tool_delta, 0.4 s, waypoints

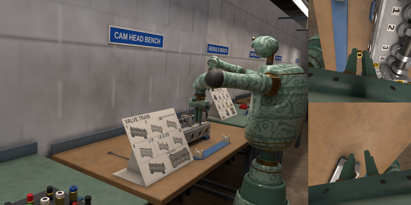R 445 217 2102, 0 100 0, 100 0 9, 22. L 279 350 1600, 0 100 -1, -73 0 69, 12. Base. Camera 534, 1 16 99, 100 -6 0

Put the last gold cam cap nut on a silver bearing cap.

R500500500500500500500 L375562473500500464488 B500500500
